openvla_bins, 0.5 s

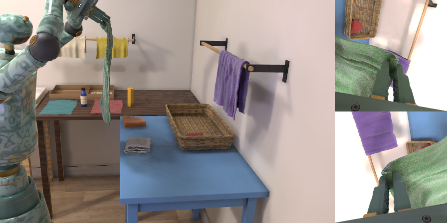R -248 -354 1255, 82 49 31, -56 81 20, 9. L -281 -429 1475, 82 49 30, 56 -81 -20, 8. Base. Camera 715, 4 -94 -33

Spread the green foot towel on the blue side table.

128 128 128 128 128 128 14 128 128 128 128 128 128 15 127 28 127
